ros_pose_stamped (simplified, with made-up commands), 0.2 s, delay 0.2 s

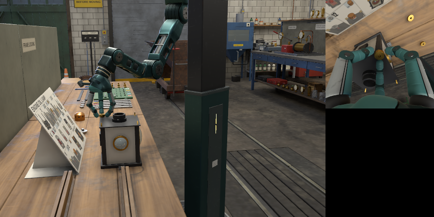R 27 537 187, 0 0 -100, -7 -100 0, 31, tips 0 -24 153, 20 12 152, -21 12 153. Base. Camera -1067 1308 517, 67 -70 -23, -72 -69 -1
pose: {position: {x: 0.0269, y: 0.5370, z: 0.1866}, orientation: {x: 0.999, y: -0.035, z: 0.002, w: 0.000}}
gripper: {position: 0.0307}
thumb: {thumb_x: 0.0000, thumb_y: -0.0238, thumb_z: 0.1526}
index: {index_x: 0.0202, index_y: 0.0117, index_z: 0.1525}
middle: {middle_x: -0.0206, middle_y: 0.0119, middle_z: 0.1528}
base: {forward: 0.0000, left: 0.0000, turn_left: 0.000}

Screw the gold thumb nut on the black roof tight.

pose: {position: {x: 0.0269, y: 0.5372, z: 0.1861}, orientation: {x: 0.998, y: -0.067, z: 0.001, w: 0.003}}
gripper: {position: 0.0253}
thumb: {thumb_x: 0.0000, thumb_y: -0.0224, thumb_z: 0.1526}
index: {index_x: 0.0191, index_y: 0.0106, index_z: 0.1525}
middle: {middle_x: -0.0192, middle_y: 0.0107, middle_z: 0.1528}
base: {forward: 0.0000, left: 0.0000, turn_left: 0.001}
